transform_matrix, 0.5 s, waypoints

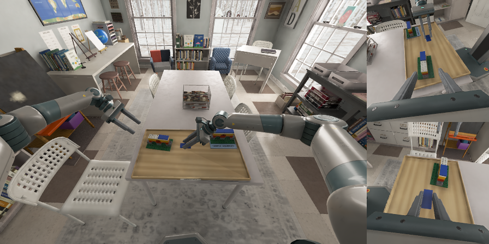R 600 -60 103, 10 63 -77, 99 -16 -1, 31. L 697 220 172, -17 -67 -72, -97 25 0, 70. Base. Camera 139 -7 712, 73 -7 -68, -9 -100 0
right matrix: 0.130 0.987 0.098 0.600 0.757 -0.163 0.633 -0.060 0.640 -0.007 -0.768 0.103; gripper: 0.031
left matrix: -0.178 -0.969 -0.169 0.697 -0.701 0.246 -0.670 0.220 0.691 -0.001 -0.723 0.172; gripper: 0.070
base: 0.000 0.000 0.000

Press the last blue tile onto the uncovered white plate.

right matrix: 0.178 0.972 0.153 0.669 0.744 -0.234 0.626 0.084 0.644 0.002 -0.765 0.127; gripper: 0.000
left matrix: -0.179 -0.969 -0.170 0.696 -0.700 0.246 -0.670 0.220 0.692 -0.001 -0.722 0.172
